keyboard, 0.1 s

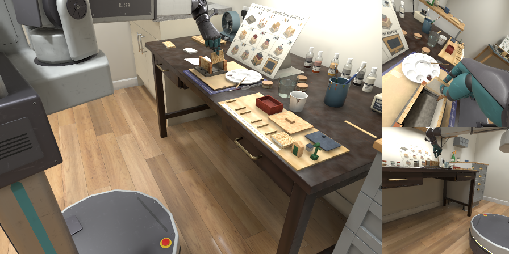R 108 388 1238, 16 99 1, 38 -5 -92, 0, tips 15 43 121, 16 62 122, 7 33 70, -8 29 64, -17 31 57. Base. Camera 1267, -1 54 84, 100 2 0

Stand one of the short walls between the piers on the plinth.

> d2 f3 w1 k1 j2
